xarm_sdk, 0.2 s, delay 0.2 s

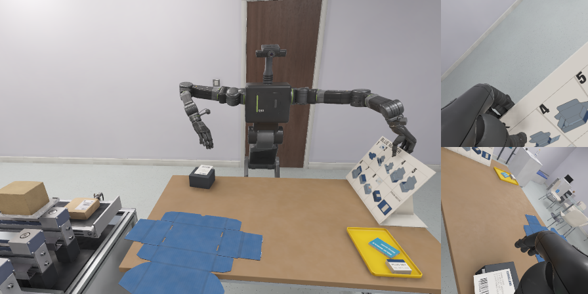R 333 -367 217, 7 6 -100, 76 64 9, 96, tips 15 -12 123, 21 106 124, 4 106 125, -13 107 122, -28 104 102. L 512 576 245, -1 -18 -98, -14 -97 18, 17, tips 15 -29 125, 23 -61 126, 5 -60 124, -12 -59 122, -27 -60 110. Base. Camera 1627 -147 727, -92 -10 -37, -9 100 -3
right.set_servo_cartesian([333.0, -367.4, 217.3, 174.9, 0.1, 130.2])
right.set_gripper_position(850)
right.move_thumb(15.0, -12.1, 123.1)
right.move_index(21.1, 105.7, 124.2)
right.move_middle(4.0, 106.3, 125.3)
right.move_ring(-12.5, 106.7, 121.6)
right.move_little(-28.1, 104.4, 102.2)
left.set_servo_cartesian([512.3, 576.2, 245.2, 169.6, -1.2, -8.1])
left.set_gripper_position(147)
left.move_thumb(15.4, -29.1, 124.5)
left.move_index(22.9, -61.4, 125.8)
left.move_middle(4.6, -59.9, 123.7)
left.move_ring(-11.9, -58.6, 122.2)
left.move_little(-26.7, -59.8, 109.6)
base.move(0.0, 0.0, 0.0)

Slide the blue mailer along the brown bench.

right.set_servo_cartesian([332.8, -367.6, 217.2, 174.8, 0.0, 130.2])
right.move_thumb(14.9, -12.0, 123.1)
right.move_index(21.1, 105.6, 124.3)
right.move_ring(-12.6, 106.7, 121.6)
right.move_little(-28.2, 104.3, 102.2)
left.set_servo_cartesian([512.3, 576.0, 245.4, 169.6, -1.2, -8.1])
left.set_gripper_position(447)
left.move_thumb(15.0, -13.5, 124.3)
left.move_index(20.8, -79.2, 125.4)
left.move_middle(3.6, -79.4, 124.9)
left.move_ring(-11.9, -79.5, 121.6)
left.move_little(-26.7, -82.6, 108.6)
base.move(0.0, -0.1, 0.0)
